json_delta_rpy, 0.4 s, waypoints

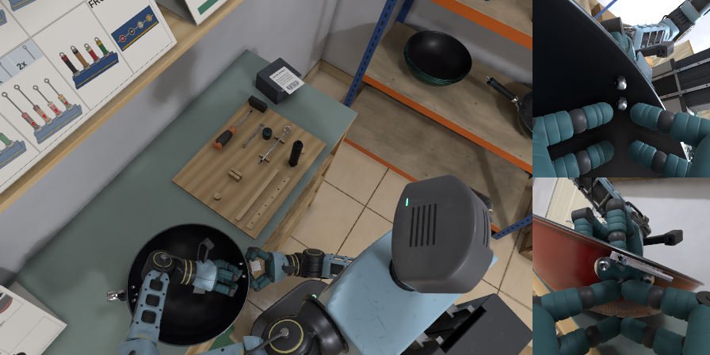R 298 179 51, 44 87 23, 78 -50 38, 0, tips 19 -7 110, 19 8 109, -19 6 111, -19 -7 112. L 277 192 58, -55 -73 -41, -63 3 78, 12, tips 19 14 109, 19 -14 109, -19 -14 109, -19 14 109. Base. Camera 105 348 1090, 32 -34 -88, -60 -80 9

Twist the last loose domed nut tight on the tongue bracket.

{"right": {"position": {"x": 0.1, "y": 0.3, "z": 0.1}, "thumb": {"thumb_x": 0.0, "thumb_y": 4.0, "thumb_z": -2.6}, "index": {"index_x": 0.0, "index_y": -6.6, "index_z": -4.5}, "middle": {"middle_x": 0.0, "middle_y": -2.3, "middle_z": -1.4}, "ring": {"ring_x": 0.0, "ring_y": 2.1, "ring_z": -0.9}}, "left": {"position": {"x": -4.6, "y": -4.9, "z": 19.3}, "rotation": {"roll": 38.0, "pitch": 41.6, "yaw": 39.2}, "thumb": {"thumb_x": 0.0, "thumb_y": 0.0, "thumb_z": -0.1}, "index": {"index_x": 0.0, "index_y": 0.2, "index_z": 0.0}, "middle": {"middle_x": 0.0, "middle_y": 0.8, "middle_z": 0.1}, "ring": {"ring_x": 0.0, "ring_y": -0.3, "ring_z": 0.0}}, "base": {"forward": 0.0, "left": -0.1, "turn_left": 0.0}}
